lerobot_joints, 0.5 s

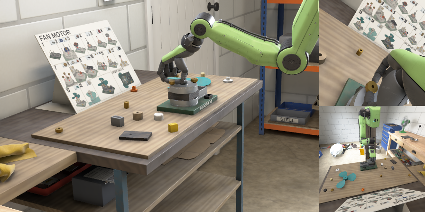R joints 15 12 100 -80 20, 558 -256 98, 0 0 -100, 95 -33 0, 11, tips 20 29 106, 18 65 109, 6 44 70, -10 42 62. Torso joints 790. Base. Camera 186 1241 491, 26 -92 -29, -96 -26 -4
{"j1.pos": 15.1, "j2.pos": 12.0, "j3.pos": 100.1, "j4.pos": -80.0, "j5.pos": 19.7, "grip.pos": 11, "thumb_x.pos": 19.8, "thumb_y.pos": 28.8, "thumb_z.pos": 106.5, "index_x.pos": 17.6, "index_y.pos": 65.5, "index_z.pos": 108.6, "middle_x.pos": 6.3, "middle_y.pos": 44.3, "middle_z.pos": 69.7, "ring_x.pos": -10.2, "ring_y.pos": 41.6, "ring_z.pos": 62.0, "t1.pos": 790.0, "forward.pos": 0.0, "left.pos": 0.0, "turn_left.pos": 0.0}

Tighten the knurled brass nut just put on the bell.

{"j1.pos": 15.1, "j2.pos": 12.2, "j3.pos": 99.8, "j4.pos": -79.7, "j5.pos": 19.8, "grip.pos": 6, "thumb_x.pos": 6.0, "thumb_y.pos": 32.8, "thumb_z.pos": 106.5, "index_x.pos": 30.3, "index_y.pos": 60.4, "index_z.pos": 108.7, "middle_x.pos": 6.3, "middle_y.pos": 44.3, "middle_z.pos": 69.0, "ring_x.pos": -10.2, "ring_y.pos": 41.6, "ring_z.pos": 62.1, "t1.pos": 790.0, "forward.pos": 0.0, "left.pos": 0.0, "turn_left.pos": 0.0}
